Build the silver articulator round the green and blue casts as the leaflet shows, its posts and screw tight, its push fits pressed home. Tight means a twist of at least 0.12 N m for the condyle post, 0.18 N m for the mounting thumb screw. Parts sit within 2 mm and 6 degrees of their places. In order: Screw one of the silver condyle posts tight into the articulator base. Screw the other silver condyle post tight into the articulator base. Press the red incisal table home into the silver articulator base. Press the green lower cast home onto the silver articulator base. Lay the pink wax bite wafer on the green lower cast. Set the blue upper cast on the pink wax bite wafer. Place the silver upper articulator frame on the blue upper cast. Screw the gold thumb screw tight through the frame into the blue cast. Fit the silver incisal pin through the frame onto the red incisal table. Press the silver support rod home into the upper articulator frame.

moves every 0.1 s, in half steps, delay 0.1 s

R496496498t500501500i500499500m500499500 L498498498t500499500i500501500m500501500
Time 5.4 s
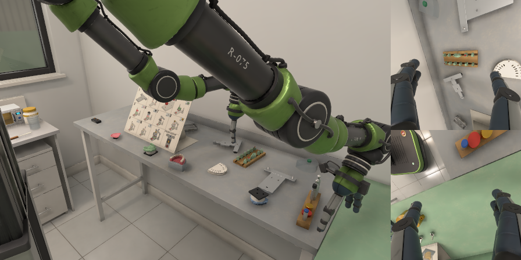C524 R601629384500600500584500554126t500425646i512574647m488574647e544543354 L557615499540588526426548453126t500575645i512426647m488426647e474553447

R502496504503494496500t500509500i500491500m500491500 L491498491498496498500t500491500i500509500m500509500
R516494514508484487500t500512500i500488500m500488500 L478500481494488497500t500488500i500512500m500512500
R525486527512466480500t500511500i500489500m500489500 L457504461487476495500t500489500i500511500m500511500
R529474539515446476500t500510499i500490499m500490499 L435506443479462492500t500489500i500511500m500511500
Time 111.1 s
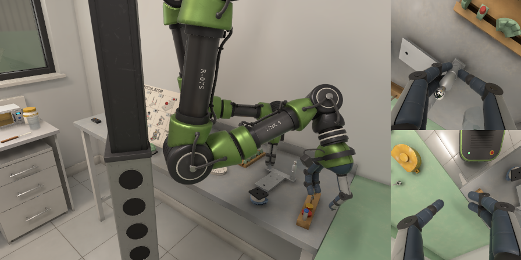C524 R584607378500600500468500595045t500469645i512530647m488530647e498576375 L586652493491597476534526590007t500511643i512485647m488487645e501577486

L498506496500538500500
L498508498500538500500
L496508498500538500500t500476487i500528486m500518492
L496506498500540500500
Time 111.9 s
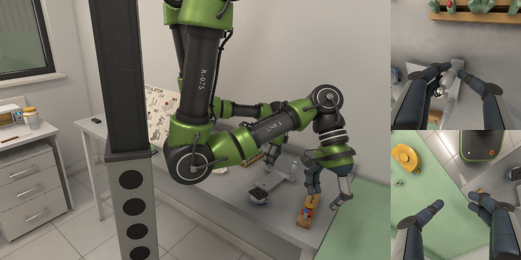C524 R584607378500600500468500595045t500469645i512530647m488530647e499576374 L587652492481597482570526566005t500510643i512483647m488492644e501577486

L494506501500536500500i500531484m500511495
L494506501500530500500
L492506501500520500500
Lt500477488i500533483m500509496
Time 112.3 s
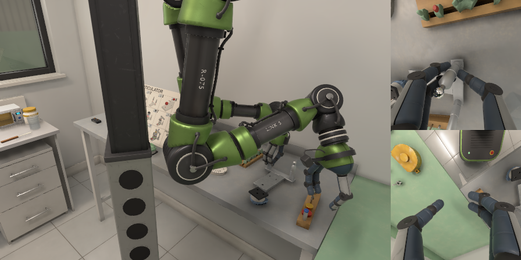C524 R584607378500600500468500595045t500469645i512530647m488530647e498576374 L588652492478597487582526551004t500510643i512482647m488494643e501577486

L492506503
hold
hold
L498500500500500500500
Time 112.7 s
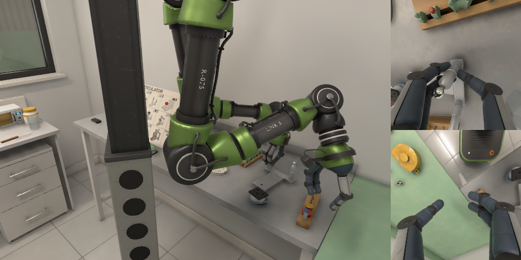C524 R584607378500600500468500595045t500469645i512530647m488530647e498576374 L588652492478597488584525547004t500510643i512482647m488494643e500577486

Lt500478488i500533482m500508497
hold
hold
L498498500500500500500
Li500534481m500507497
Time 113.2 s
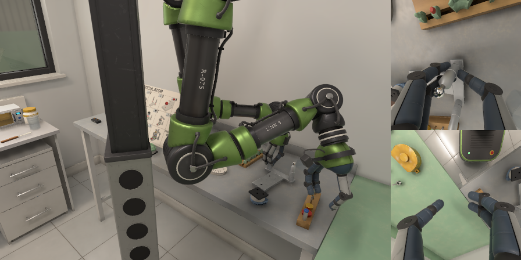C524 R584607378500600500468500595045t500469645i512530647m488530647e498576375 L588652492478597488584525548004t500510643i512482647m488495643e500577486

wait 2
L496504502500498500500t500480490i500531483m500506498
L492506503498496500500t500491496i500515494m500503499
L492506503t500501500i500500501m500499500
Lt500502500i500499500m500498500
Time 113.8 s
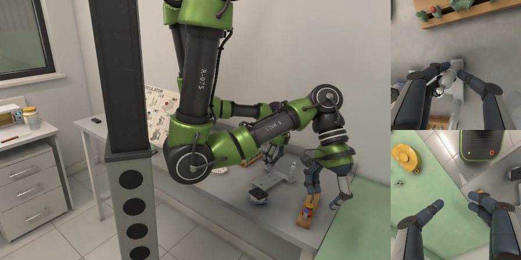C524 R584607378500600500468500595045t500469645i512530647m488530647e498576375 L588652492478597487583525549005t500510643i512482647m488494644e500577486

L492506503500500502500t500503500i500497500m500497500
L492506503t500503500i500497499m500496500
Lt500510501i500493499m500486502
Lt500511502m500481503
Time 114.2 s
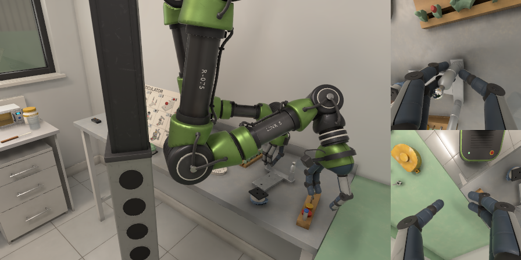C524 R584607378500600500468500595045t500469645i512530647m488530647e498576374 L587653492478597487583526550011t500514643i512479647m488493642e500577486

Li500498500m500479504
Li500501500m500488503
Lt500502501m500498501
R501504508500496500500 L500494500500496500500t500510501i500492500m500494500
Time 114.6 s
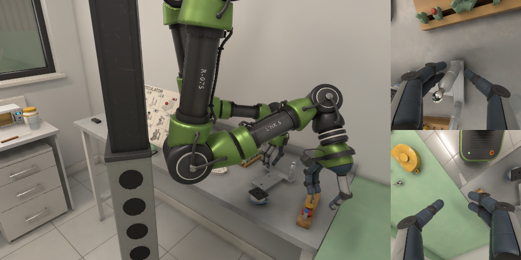C524 R584607378500600500468500595045t500469645i512530647m488530647e498576374 L587653492478597487583526550033t500524645i512475647m488473647e500577486

R507510521500490500500 L498486500502488498500t500518501i500483500m500486500
R516520546500476500500 L498470500502474498500t500520500i500480500m500482500
R525532576502462502500 L494452503502458498500
R537542602502450502500 L496434502502442498500
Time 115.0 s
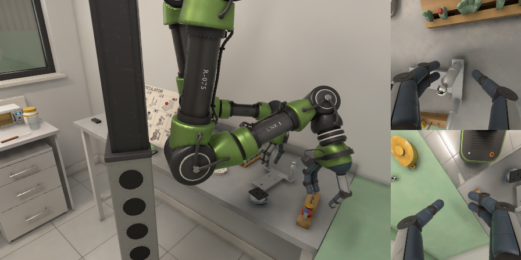C524 R586610383500600500459500591045t500469645i512530647m488530647e499576374 L587650492480597485578525558064t500541646i512460647m488460647e499577486

R543552622504440502500 L496424502502432498500t500503500
R545556625504438502500 L494418503500428500500
R540556618504442502500 L493416505498428500500
R534548597504452502500 L488410514500436500500
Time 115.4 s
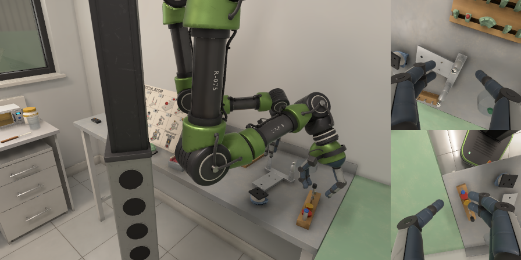C524 R594619404498600500431498572045t500469645i512530647m488530647e507577375 L586637493489597479549524584073t500546646i512455647m488455647e498577486

R522538568504466500500 L481406528502452500500
R511524539504480500500 L471398546506474497500
R502512516 L460392565509496495500
R498504504 L451388578513512494500
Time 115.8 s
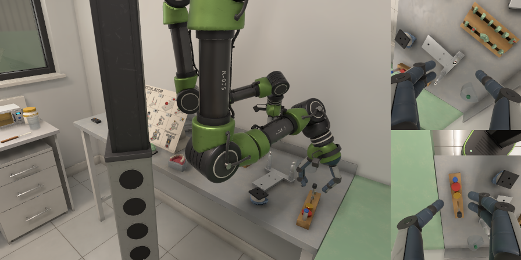C524 R598625415497600501418497557045t500469645i512530647m488530647e513578378 L583620498496598479525522594074t500546646i512455647m488455647e497577486

L448384589517520494500
L449384593519526494500
L449384595520528496500
L450390589520526496500
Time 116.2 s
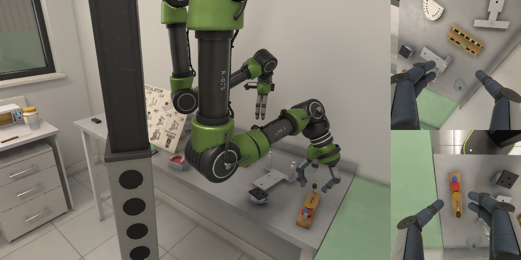C524 R598626416497600502418496557045t500469645i512530647m488530647e513578378 L575600514499599488537511592074t500546646i512455647m488455647e492577487

L453400582518524498500
L462418565514518498500
L471440546510514499500
L483464526508508499500
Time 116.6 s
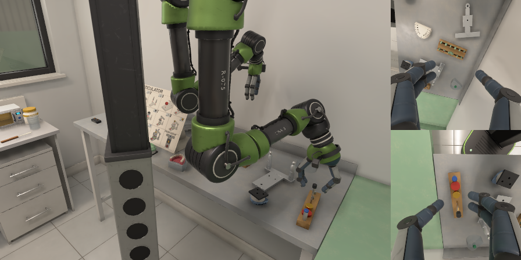C524 R598626416497600502418496557045t500469645i512530647m488530647e513578378 L567583528500600498549502587074t500546646i512455647m488455647e493577488

L491484511
hold
L498498500
hold
hold
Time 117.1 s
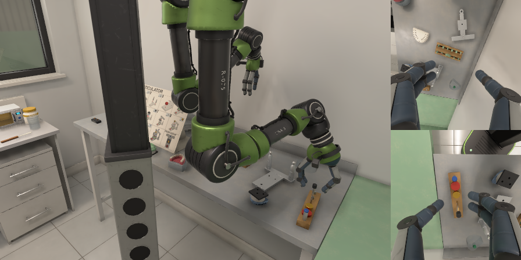C524 R598626416497600502418496557045t500469645i512530647m488530647e513578378 L566580531500600501551499586074t500546646i512455647m488455647e494577488

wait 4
R498508498
R498520498
R498540498500498500500
R498556498
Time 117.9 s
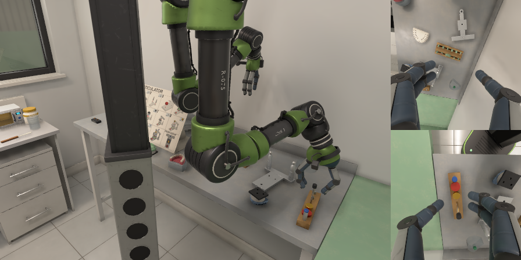C524 R598628416497600502418496556045t500469645i512530647m488530647e513578377 L566580531500600500551500586074t500546646i512455647m488455647e494577488

R498570498
R498578498
R498580498
R498576498
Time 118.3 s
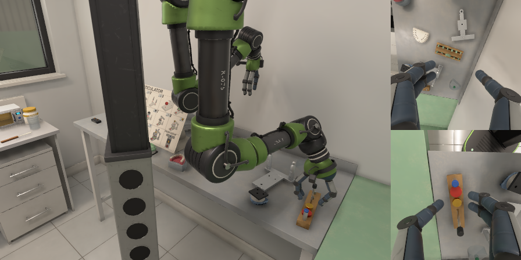C524 R598641416497600502417496556045t500469645i512530647m488530647e513578377 L566580531500600500551500586074t500546646i512455647m488455647e494577488

R498566500
R498552500
R498534500
R498518498
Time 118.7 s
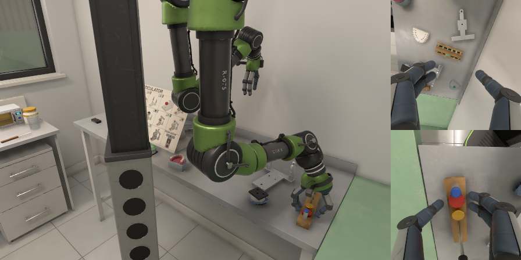C524 R598652416497600502417496556045t500469645i512530647m488530647e514578378 L566580531500600501551500586074t500546646i512455647m488455647e494577488

R498508498
hold
hold
hold
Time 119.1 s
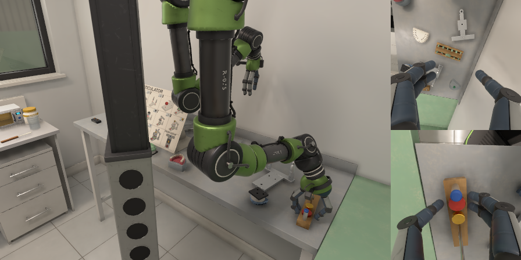C524 R598654416497600502417496556045t500469645i512530647m488530647e514578378 L566580531500600500551500586074t500546646i512455647m488455647e494577488

R500498500t500504500i500496500m500496500
Rt500505500i500495500m500495500
Rt500505500i500495500m500495500
Rt500505500i500495500m500495500
Rt500505500i500495500m500495500
Rt500505500i500495500m500499500
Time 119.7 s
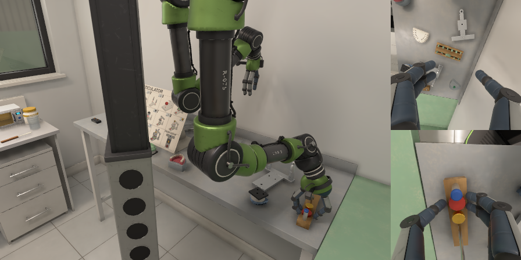C524 R598654416497600502417496556035t500474645i512526647m488525647e514578378 L566580531500600500551500586074t500546646i512455647m488455647e494577488

R498500498t500505500i500495500m500501500
Rt500500501i500494500
Rt500499500
Ri500494500
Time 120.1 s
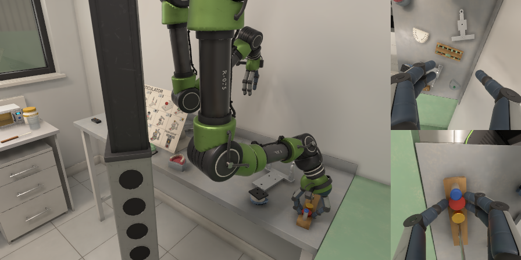C524 R598653416497600502417496556029t500478646i512523647m488525647e514578378 L566580531500600500551500586074t500546646i512455647m488455647e494577488

Rt500502499i500498499m500499499
Rt500506498i500496498m500496499
Rt500509498i500493498m500494499
Rt500510497i500491497m500493498
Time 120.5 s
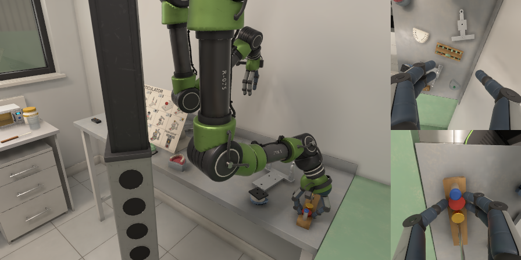C524 R598653416497600502417496556028t500478645i512522647m488524646e514578379 L566580531500600500551500586074t500546646i512455647m488455647e494577489

Rt500508498m500495499
Ri500490497
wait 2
R498500498
R498496498
